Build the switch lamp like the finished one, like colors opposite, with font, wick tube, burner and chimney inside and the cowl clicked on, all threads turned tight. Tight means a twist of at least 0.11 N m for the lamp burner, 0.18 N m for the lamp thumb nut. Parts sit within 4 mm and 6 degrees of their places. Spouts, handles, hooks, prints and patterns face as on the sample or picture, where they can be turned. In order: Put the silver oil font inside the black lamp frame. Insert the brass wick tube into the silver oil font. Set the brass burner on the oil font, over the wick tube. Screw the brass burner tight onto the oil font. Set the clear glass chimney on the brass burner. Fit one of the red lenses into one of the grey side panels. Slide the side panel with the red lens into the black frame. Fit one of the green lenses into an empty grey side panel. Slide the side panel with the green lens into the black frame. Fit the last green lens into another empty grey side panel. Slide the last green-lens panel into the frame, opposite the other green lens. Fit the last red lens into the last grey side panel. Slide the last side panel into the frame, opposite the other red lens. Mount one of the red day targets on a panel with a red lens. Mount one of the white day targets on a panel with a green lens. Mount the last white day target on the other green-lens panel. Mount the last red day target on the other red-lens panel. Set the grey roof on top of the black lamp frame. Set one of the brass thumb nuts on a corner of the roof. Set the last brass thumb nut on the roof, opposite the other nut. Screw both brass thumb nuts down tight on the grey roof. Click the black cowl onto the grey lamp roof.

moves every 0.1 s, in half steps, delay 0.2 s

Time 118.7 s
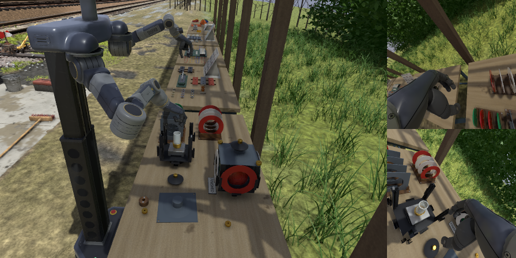C529 R485644511501600500588499548058t515510624i524583625m506583625r490540566l479539559e452591420 L494595659501600501417501445034t515479624i524431626m506429625r490460566l479461560e399575654

R486488392e385426444 L476578510500462500500t501484497i499508498m499507498r500500498l500500498
R486488392 L476576508500462500500t500496499i500502499m500502499r500500499l501500500
R486488390 L478576510502462500500t501489498i499505499m500506499r500500498l500500498e498534492
R488490392500500502500 L478578510502464500500t499507501i500495501m500497501r500500501l500500501e500536490
R488490394 L476580510502464500500e502542486
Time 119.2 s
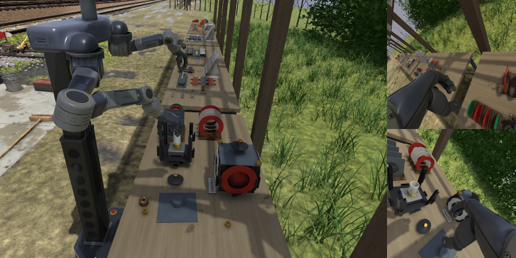C529 R481641482501600500588499548058t515510624i524583625m506583625r490540566l479539559e420573401 L488617663501600502441502419017t516468623i523437624m506435624r490460565l479461559e396586651

R488488398e438400517 L478586510500462500500t499508502e504546484
R488488404e436444517 L480594512500462498500e506548480
R492490422e442490509 L480600510502466500500e506552478
R493494446500500500500e454512503 L482602506502470500500e508552476
R493498472e476512502 L484604504500474500500e511550474
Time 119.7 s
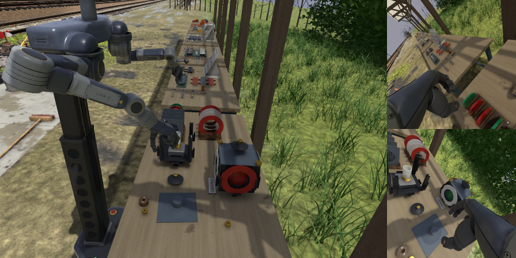C529 R478638453500600499588500547058t515510624i524583625m506583625r490540566l479539559e399549403 L482641666501600503472503404028t515475624i523432625m506432625r490460566l478461560e396598647

L488606506500478500500e511546474
L492604504500484500500e511540474
L494596502500490500500e510534476
L496574500e510526482
L498552500502498498500e506518488
